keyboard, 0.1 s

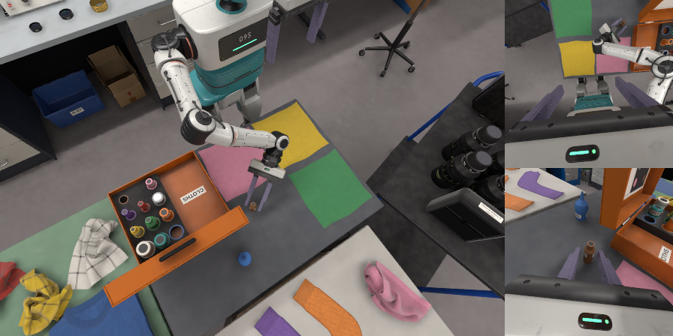R 49 962 251, -31 57 -76, -93 0 38, 42. L 127 510 563, 0 100 0, -82 0 -58, 128. Base. Camera 1849, 4 92 39, 100 -5 0

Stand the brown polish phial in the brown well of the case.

R> r2 s1 i4 l2
